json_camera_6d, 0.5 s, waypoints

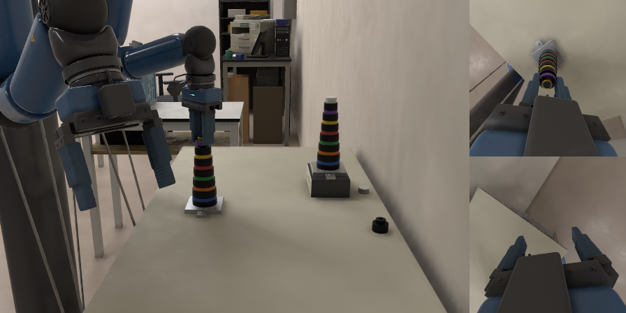R -127 37 570, 29 96 -3, -75 21 -63, 94. L -77 -45 1155, 1 95 30, 66 22 -72, 33. Base. Camera 480, -1 -95 -30
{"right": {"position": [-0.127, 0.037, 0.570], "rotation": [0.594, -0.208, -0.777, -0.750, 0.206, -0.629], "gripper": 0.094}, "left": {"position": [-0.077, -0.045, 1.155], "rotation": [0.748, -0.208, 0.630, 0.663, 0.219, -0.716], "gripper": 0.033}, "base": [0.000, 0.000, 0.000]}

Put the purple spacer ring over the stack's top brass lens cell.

{"right": {"position": [-0.126, 0.037, 0.570], "rotation": [0.594, -0.208, -0.777, -0.750, 0.206, -0.628], "gripper": 0.094}, "left": {"position": [-0.077, -0.039, 1.157], "rotation": [0.755, -0.208, 0.623, 0.656, 0.212, -0.724], "gripper": 0.023}, "base": [0.000, 0.000, -0.001]}
